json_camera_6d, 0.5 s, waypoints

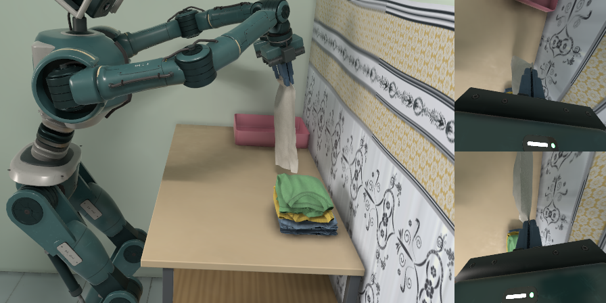R 176 -203 1392, 24 80 56, 90 -39 18, 2. L 167 -250 1568, 27 90 36, 96 -25 -9, 2. Base. Camera 646, 6 -93 -37
{"right": {"position": [0.176, -0.203, 1.392], "rotation": [-0.363, -0.457, 0.812, 0.901, -0.394, 0.181], "gripper": 0.002}, "left": {"position": [0.167, -0.250, 1.568], "rotation": [-0.004, -0.367, 0.930, 0.963, -0.251, -0.094], "gripper": 0.002}, "base": [0.000, 0.000, 0.000]}

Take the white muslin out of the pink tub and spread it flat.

{"right": {"position": [0.119, -0.109, 1.423], "rotation": [-0.368, -0.452, 0.813, 0.889, -0.426, 0.165], "gripper": 0.000}, "left": {"position": [0.111, -0.163, 1.598], "rotation": [-0.014, -0.385, 0.923, 0.954, -0.282, -0.103], "gripper": 0.000}, "base": [0.000, 0.000, 0.000]}
